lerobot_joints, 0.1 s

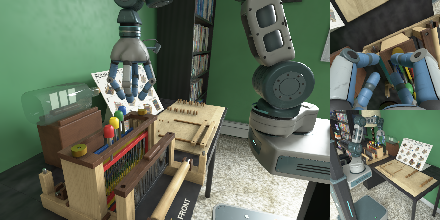R joints -54 50 18 87 -2 75 -96, 557 168 242, 0 1 -100, -21 98 1, 38, tips 0 -28 157, 29 0 157, 0 28 157, -28 0 157. Torso joints 509. Base. Camera 328 679 388, 23 -92 -33, -97 -25 2
{"j1.pos": -54.4, "j2.pos": 50.4, "j3.pos": 17.7, "j4.pos": 86.7, "j5.pos": -2.0, "j6.pos": 75.2, "j7.pos": -96.2, "grip.pos": 24, "thumb_x.pos": 0.0, "thumb_y.pos": -28.5, "thumb_z.pos": 157.1, "index_x.pos": 28.5, "index_y.pos": 0.0, "index_z.pos": 157.1, "middle_x.pos": 0.0, "middle_y.pos": 28.4, "middle_z.pos": 157.2, "ring_x.pos": -28.3, "ring_y.pos": 0.0, "ring_z.pos": 157.3, "t1.pos": 509.3, "forward.pos": 0.0, "left.pos": 0.0, "turn_left.pos": 0.0}

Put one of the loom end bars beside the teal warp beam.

{"j1.pos": -55.0, "j2.pos": 53.1, "j3.pos": 15.3, "j4.pos": 90.7, "j5.pos": -1.8, "j6.pos": 73.7, "j7.pos": -95.1, "grip.pos": 24, "thumb_x.pos": 0.0, "thumb_y.pos": -28.7, "thumb_z.pos": 156.8, "index_x.pos": 28.9, "index_y.pos": 0.0, "index_z.pos": 157.3, "middle_x.pos": 0.0, "middle_y.pos": 28.8, "middle_z.pos": 157.4, "ring_x.pos": -28.6, "ring_y.pos": 0.0, "ring_z.pos": 157.2, "t1.pos": 509.3, "forward.pos": 0.0, "left.pos": 0.0, "turn_left.pos": 0.0}
